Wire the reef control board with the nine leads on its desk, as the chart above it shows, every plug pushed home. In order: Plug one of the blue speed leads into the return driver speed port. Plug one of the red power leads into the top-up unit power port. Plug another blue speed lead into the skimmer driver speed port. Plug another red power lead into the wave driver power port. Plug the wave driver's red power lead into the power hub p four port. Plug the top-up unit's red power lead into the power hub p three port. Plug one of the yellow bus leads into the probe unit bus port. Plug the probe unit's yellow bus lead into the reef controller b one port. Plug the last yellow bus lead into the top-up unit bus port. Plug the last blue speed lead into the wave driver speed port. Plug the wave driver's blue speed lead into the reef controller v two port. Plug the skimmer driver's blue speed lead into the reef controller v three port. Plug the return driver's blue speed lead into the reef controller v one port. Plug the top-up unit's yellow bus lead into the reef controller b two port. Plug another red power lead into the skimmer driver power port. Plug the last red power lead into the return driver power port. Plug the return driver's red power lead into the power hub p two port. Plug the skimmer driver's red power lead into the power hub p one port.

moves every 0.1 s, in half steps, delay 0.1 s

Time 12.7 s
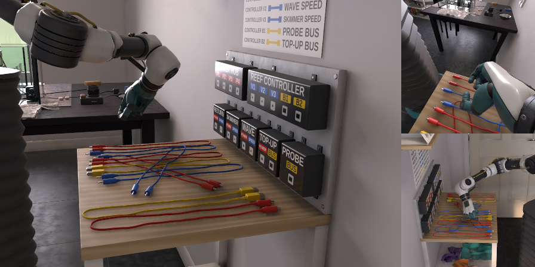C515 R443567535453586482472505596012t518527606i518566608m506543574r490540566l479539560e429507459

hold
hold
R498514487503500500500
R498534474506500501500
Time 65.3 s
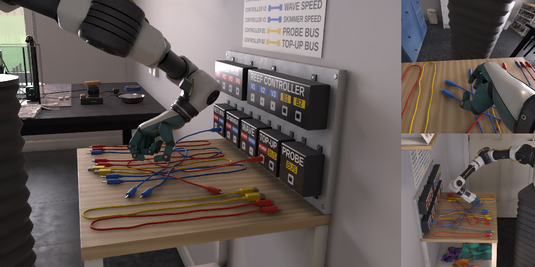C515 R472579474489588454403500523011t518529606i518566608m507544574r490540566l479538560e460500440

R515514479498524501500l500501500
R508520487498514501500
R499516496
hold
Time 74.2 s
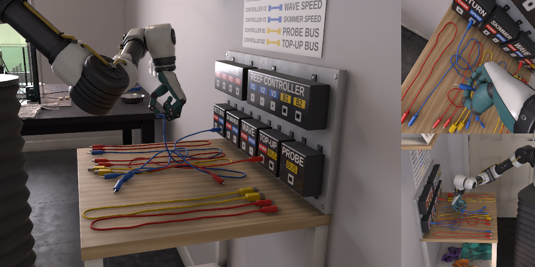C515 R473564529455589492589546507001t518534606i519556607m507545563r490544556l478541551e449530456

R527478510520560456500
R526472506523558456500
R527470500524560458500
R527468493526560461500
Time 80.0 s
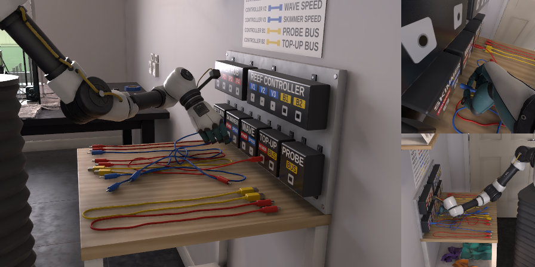C515 R519581528546588514530500404002t518534607i519556608m507546562r490544556l478541551e433544489

Rt501508496i502491494
Rt502510495i502489493
Rt502511495i503488492
Rt502512494i502486491
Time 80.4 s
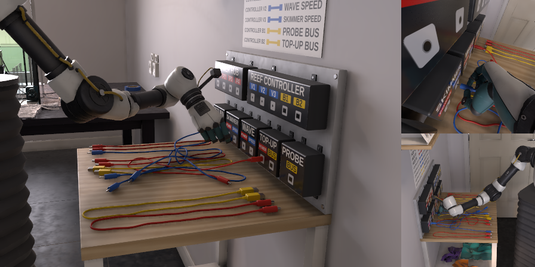C515 R520581528546588514530500404001t518534606i519556608m507545563r490544556l478541551e433544489

Rt503514493i502485489
Ri503485490
R502496503t504521487i505479484r500499500
R506498505t504523486i506478482
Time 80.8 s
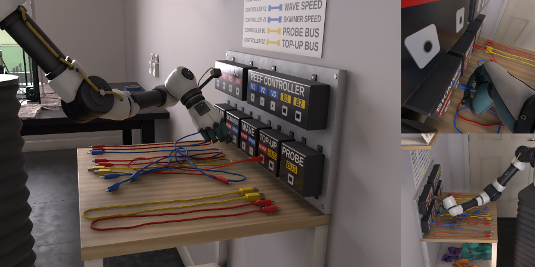C515 R520581528546588514530500404001t518534606i519556608m507545563r490544556l478541551e433544489

R510498507t504525485i506476481
R513498508
R516496508r500501500
R519494509
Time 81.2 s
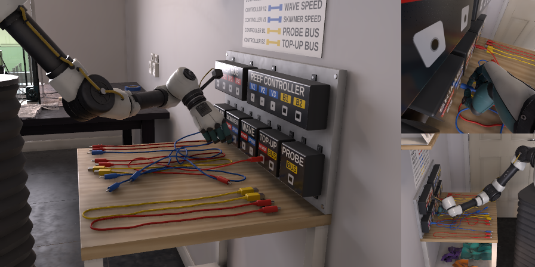C515 R521582529546588514529500404000t517536606i518557608m507545563r490543556l478541551e434543491

R519494509
Rt505524484i506476482
R505496504
R498496501
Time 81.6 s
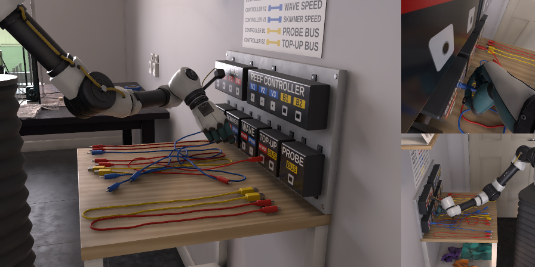C515 R523581529546588514529500404000t516536606i518557608m507545563r490543556l478541551e434542492

R497498500
R497498500
hold
hold
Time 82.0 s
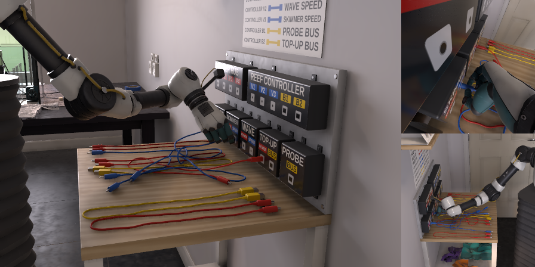C515 R522581529546587514530500404000t517536606i518557608m507545563r490543556l478541551e434543491

Rt503518489i504482488
Rt501506497i501494497
Rt500499500i500501500
Rt500496501i500503500
Rt500495501i499506500
Rt500490501i499510499m500499505r500500503l501498503
Rt501493501m500500506r500498506l501498505
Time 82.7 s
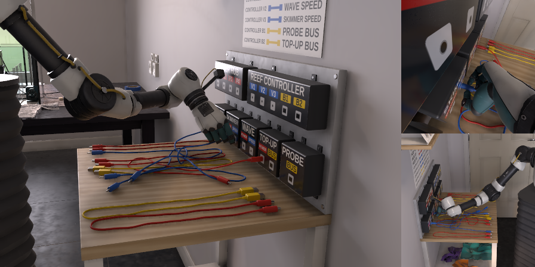C515 R523582529546587514530500405008t516531607i518562608m507545563r490543556l478541551e434543491

Rt501498500i500503500m500500506r500497507l500499504
R493490498t501502499m499500506
R482474496r500500502l500500502
R467456489m500500503r500500502
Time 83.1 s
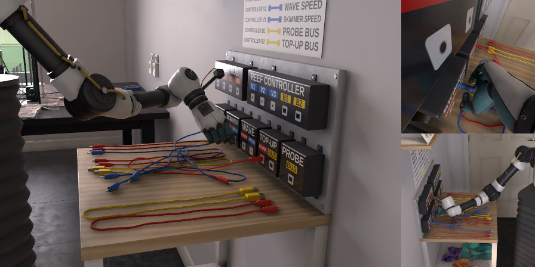C515 R522581529546588514530500404014t517527607i518567608m506544572r490540563l478540556e434543491

R446448477500498500500m500500502r500500502l500500502
R433454462500496500500l500500502
R431482446498490501500
R436508430495482504500
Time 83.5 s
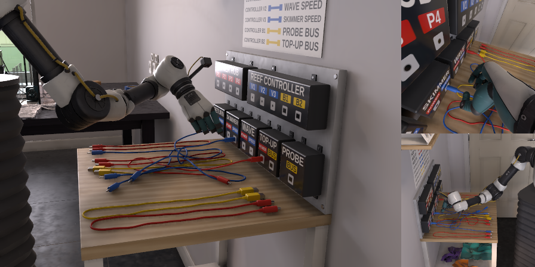C515 R511572524546587515532500405013t518528606i518567608m506544574r490541565l478539558e432546481

R441524422494478505500l501500501
R446526426495480504500
R455520441495484504500
R466512460498488504500
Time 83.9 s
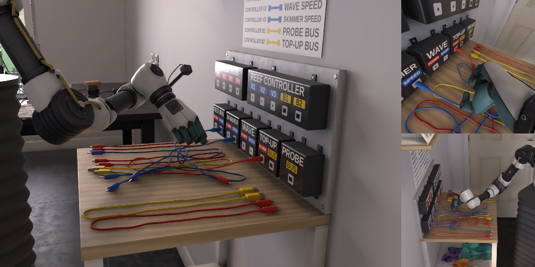C515 R500577509542589518545497411013t518528606i518567608m506544574r490541566l479539559e429547457

R481504484
R492500496498498501500
hold
hold
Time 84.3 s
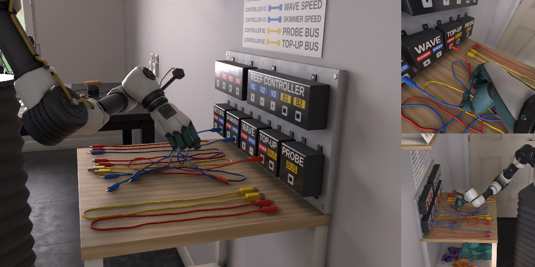C515 R497579505540590519548497413013t518528606i518567608m506544574r490541566l479539559e429544447

hold
hold
R500498503
hold
hold
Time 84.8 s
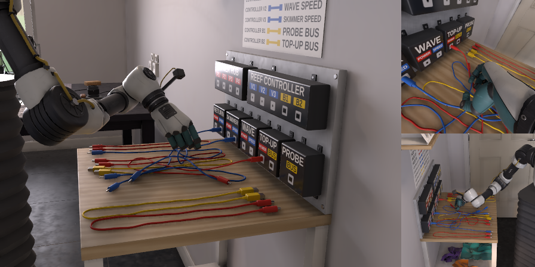C515 R497579506540590519548497412013t518528606i518567608m506544574r490541566l479539559e429544448

hold
B500500499
B501502490
B503505474
B506508457
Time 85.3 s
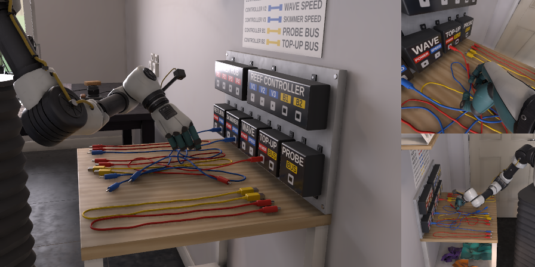C515 R497579503540590518546497411013t518528606i518567608m506544574r490541566l479539559e428545447

B507510444
B508511436
B509512431
B509512432
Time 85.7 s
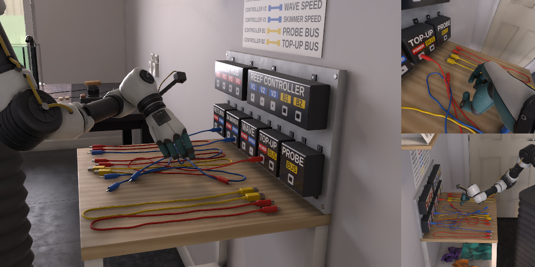C515 R495579482543590511531497405013t518528606i518567608m506544574r490541566l479539559e419545439

B508511438
B506509450
B504506464
B502503482
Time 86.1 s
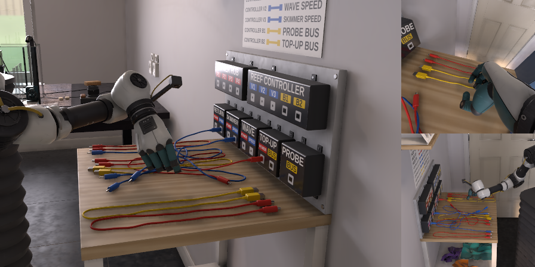C515 R489579461544590504515497401013t518528606i518567608m506544574r490541566l479539559e406544431

hold
hold
hold
hold
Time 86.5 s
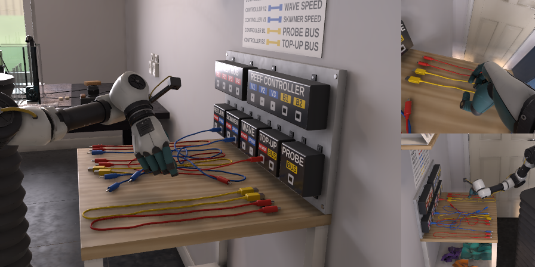C515 R489579458544590503513497401013t518528606i518567608m506544574r490541566l479539559e404544430

R519494496499496498500
R543494488499490498500
R566494479500486497500
R579494472500482497500
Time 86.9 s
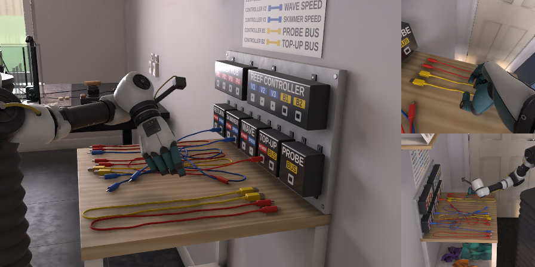C515 R494578457544589505517497402013t518528606i518567608m506544574r490541566l479539559e406543429

R587494466500482497500
R587494464500480497500
R585494460503480498500
R581496458503478498500
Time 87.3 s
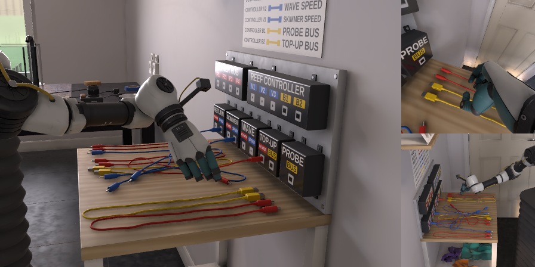C515 R512578450545589511530497405013t518528606i518567608m506544574r490541566l479539559e415534424

R579502452505478496500
R571510451505480496500
R551518461503484498500
R528522477502490499500
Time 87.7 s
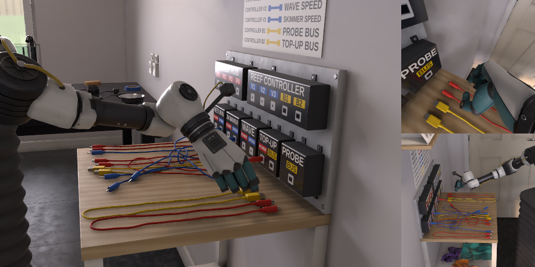C515 R527580441544588520543499410013t518528606i518567608m506544574r490541566l479539559e421527421

R509516491
hold
hold
hold
R498498501
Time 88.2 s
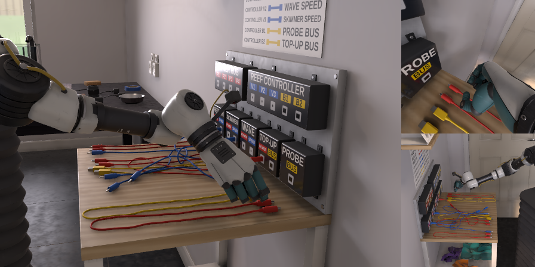C515 R529583439543587522546500411013t518528606i518567608m506544574r490541566l479539559e421528423

R502500503504504502500i500499500
R509506506510512503500
R516510508514520505500
R518512511518522507500
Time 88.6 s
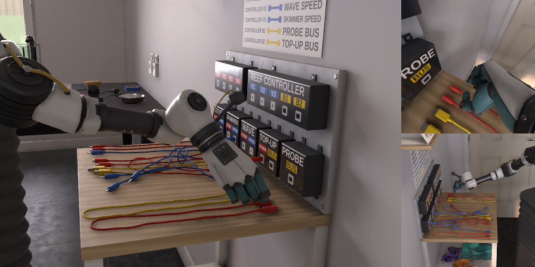C515 R531584439543587523541504409012t518528606i518566608m506544574r490541566l479539559e422529425

R517508513518522507500
R514510509516522505500
R516514508514518505500
R516524508
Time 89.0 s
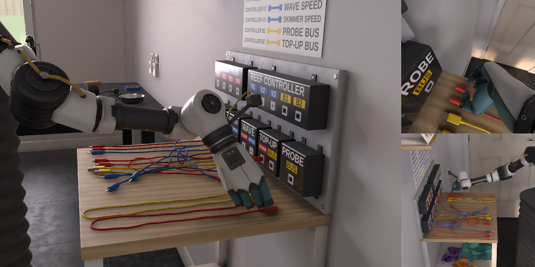C515 R535587441543586527526517405012t518528606i518566608m506544574r490541566l479539559e427532435

R513526508
R505522504
R501514502
R497508500
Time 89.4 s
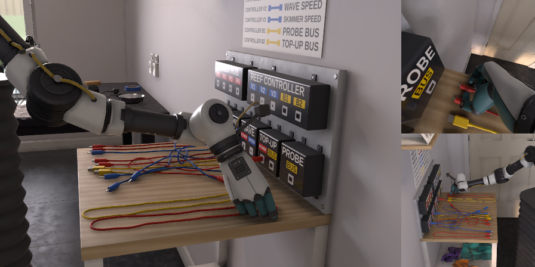C515 R537593442543586528524519405012t518528606i518566608m506544574r490541566l479539559e430533444

R498502497500502500500
R499500491500506500500
R499500486494510499500
R498504484485512496500i499502501
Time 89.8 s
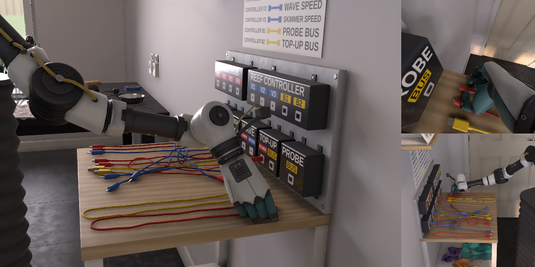C515 R538593441543586527522519404012t518528606i518565607m506544574r490541566l479539559e431533446

R498506484476512495500
R498508487472510496500
R496510495478504497500t498501500
R495510506487498499500
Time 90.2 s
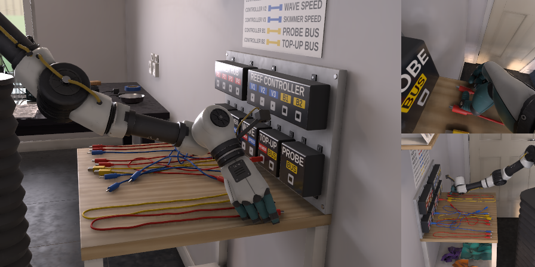C515 R538593437547587510515503401012t519528606i517567608m506544574r490541566l479539559e432534452

R495504511
R494504509500498500500i500499501
Rt499498501
hold
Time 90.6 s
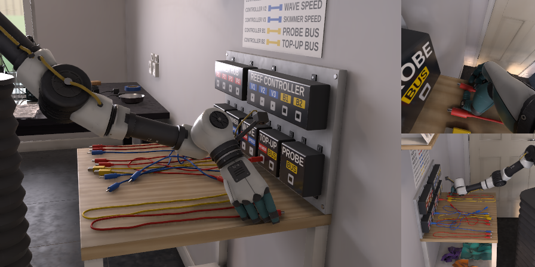C515 R538594438548588508517500401011t517529606i517567608m506544574r490541566l479539559e432535454

hold
R495504504500500500500
Rt500503501i500495500
hold
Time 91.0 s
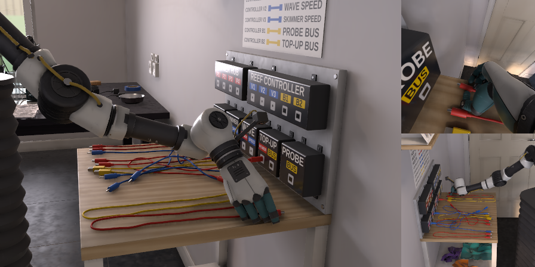C515 R538594438548587508517500401011t517529606i518566608m506544574r490541566l479539559e432535454

Ri500495500
Rt500502500i501495500
Ri501495500
Rt500498500i501495500
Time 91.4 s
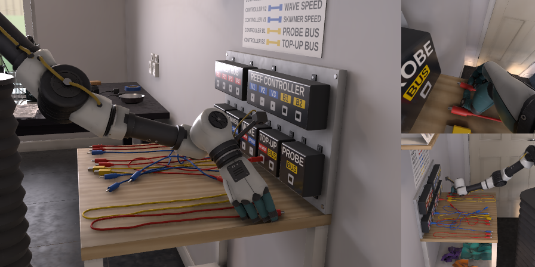C515 R538594438548587508517500401005t518532606i518560607m506544574r490541566l479539559e432535454

Rt499497501i500496501
Rt500502499i500498499
Rt500510497i501494497m500500497r500500498l500500498
Rt501515493i502490493r500500497
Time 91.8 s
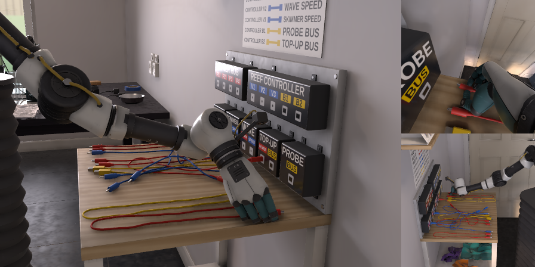C515 R538594438548587508517500401003t518532605i519557607m506544574r490541566l479539559e432535454

R496494501t501515493i502487492m500500497l500500497
R496484498i502487493m500500497r500500497
R496470498t501514493m500500497r500500497l501501498
R493458498t501510495i501490494m500500497r500500497l501501498
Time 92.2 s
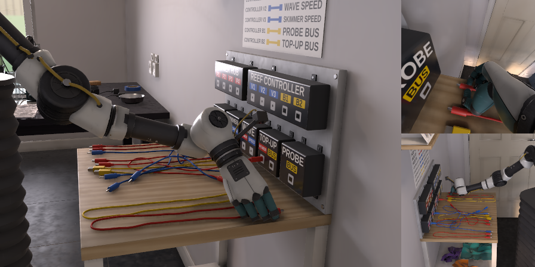C515 R538594438548588508517500401001t518535605i520557607m506544570r490540562l479540556e431535453

R489450498t500506498i500494497m500500497r500500497l500501498
R483444497m500500497l500500498
R484452499t501506497m500500497r500501497l500500498
R489472498t501507496i501493496m500500497l500501498
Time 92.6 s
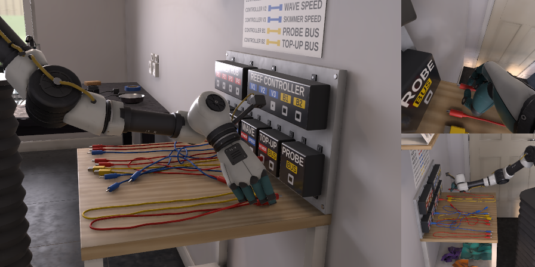C515 R536584437548587508517500401001t517534606i519557608m506544566r490540559l479541553e429534445

Rt501506497i501494497m500501498
Rm500501498r499501499l500501499
hold
Rr499501499l500500499
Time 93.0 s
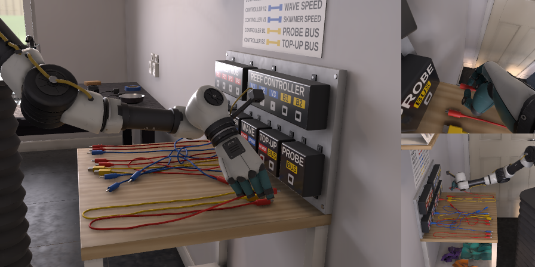C515 R536582437548587508517500401001t517534606i519557608m506545563r490542556l478542552e428534441

hold
R497494500
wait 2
R496496501
hold
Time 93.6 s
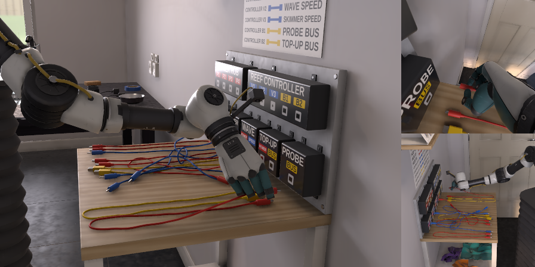C515 R536582437548587508517500401001t517534606i519557608m506545562r490542556l478542551e428533441

hold
R484488522499500498500
R470482544496500498500
R454480569495498496500
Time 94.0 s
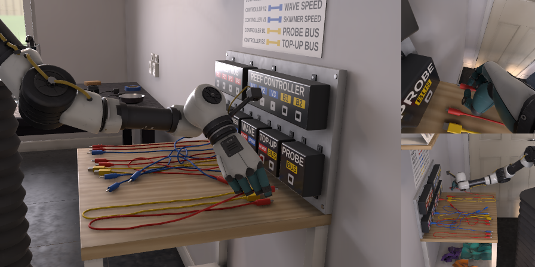C515 R534581440548587508517499401001t517534606i519557608m506545562r490542556l478542551e428534441

R446482582495498496500t501508496i502493496r500501500
R441488592499498496500t501509495i502491495
R446492596501496494500t501511494i502490494
R455494597501496494500t502512493i502488493
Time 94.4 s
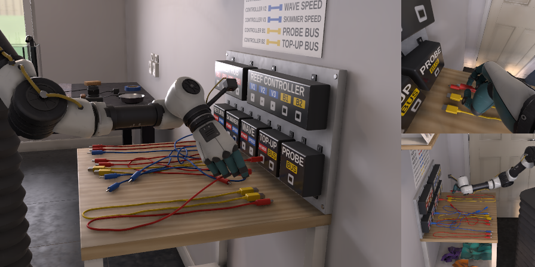C515 R523578456551586506518497402001t517535606i519557608m506545562r490543556l478542551e422540443

R461492603500496497500t502514492i502487492
R469488604502496499500t502512493i503488493
R475486605501496502500t501508496i502492496
R482482605502498503500t501506497i501494497
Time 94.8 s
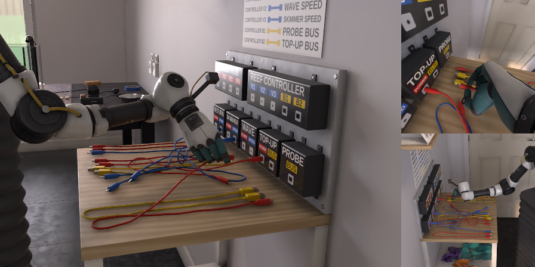C515 R517577474552585508520497402001t517535606i518557607m506545562r490543556l478542551e417547456

R488482605502498506500
R493480606502496506500
R498484603502496506500
R515506588
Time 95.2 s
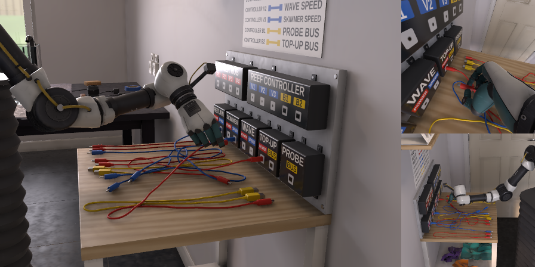C515 R515574498549587510523499403001t517535606i519557608m506545562r490543556l478542551e416548476

R529530570501498502500
R533540542
R528534522t501508496i502492495
R515520504502500499500t501510495i502490494
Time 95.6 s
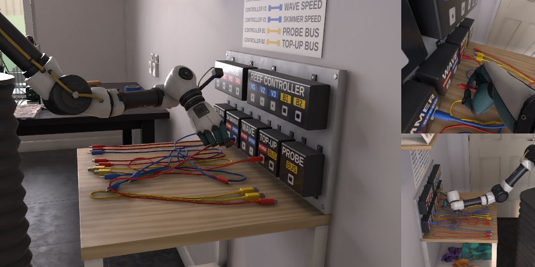C515 R520580511547588511524499403001t517535606i519557607m506545562r490543556l478542551e420542491

Rt501511494i502489494
R496496498t501510495i502490495
Rt501506497i501494497
hold
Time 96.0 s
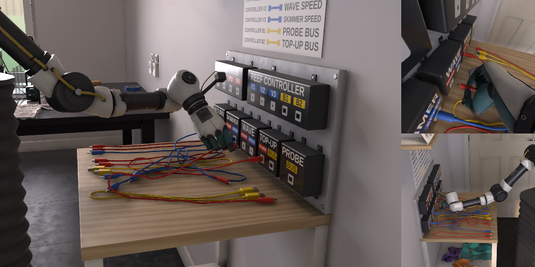C515 R522582511547587512524500403001t517535606i519557608m506545562r490543556l478542551e421540493

hold
R503498500500502500500
R510498503500506500500
R514498505500506500500
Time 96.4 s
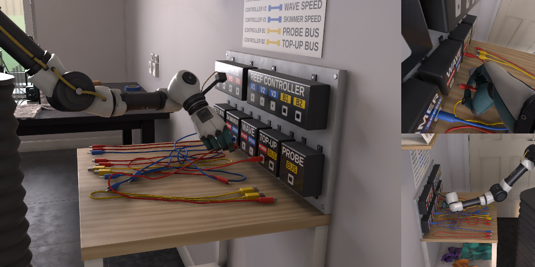C515 R522582511547587511523500403001t517535606i519557608m506545562r490543556l478542551e422540493

R515496507
R511494505
R505490504
R505488504t501507497i501493496
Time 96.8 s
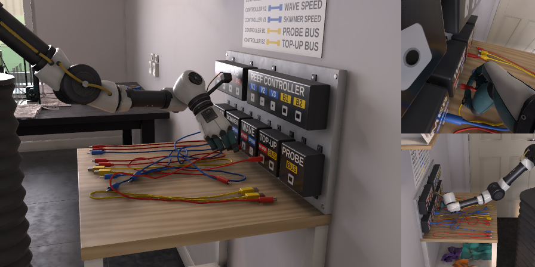C515 R525582512547588510521500402001t517535606i518557608m506545562r490543556l478542551e425536496

R508490504t502508496i502491495
Rt502510495i502489494
Rt503512494i502487493
Rt504514493i503486492
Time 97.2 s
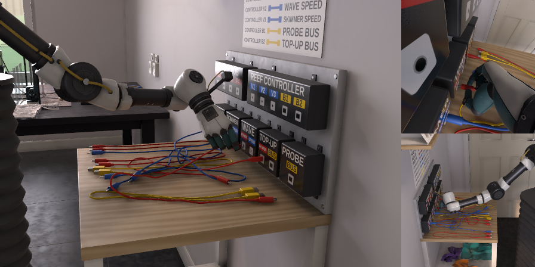C515 R525581512547588510521500402001t516535605i518557607m506545562r490543556l478542551e426535497

Ri502485491
Rt504515493
R502496503500500500500
hold
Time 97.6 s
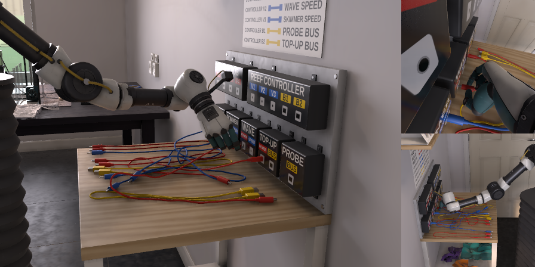C515 R526581512547588510521500402001t515535605i519557608m506545562r490543556l478542551e426535497

R496496501
R488496497
R482500493
R481504491t504512494i502487493
